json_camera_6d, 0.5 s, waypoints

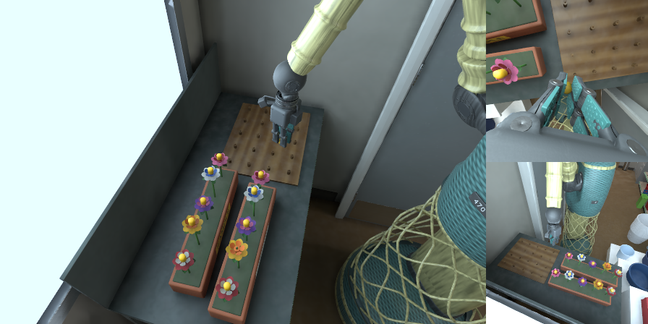R 126 -78 944, 2 62 78, 66 -60 46, 12. Base. Camera 912, -2 -63 -78
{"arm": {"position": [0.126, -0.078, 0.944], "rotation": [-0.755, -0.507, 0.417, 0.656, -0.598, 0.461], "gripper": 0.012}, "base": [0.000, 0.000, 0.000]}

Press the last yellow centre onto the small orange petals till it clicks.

{"arm": {"position": [0.051, 0.040, 0.792], "rotation": [-0.791, -0.469, 0.393, 0.612, -0.623, 0.488], "gripper": 0.000}, "base": [0.000, 0.000, 0.000]}
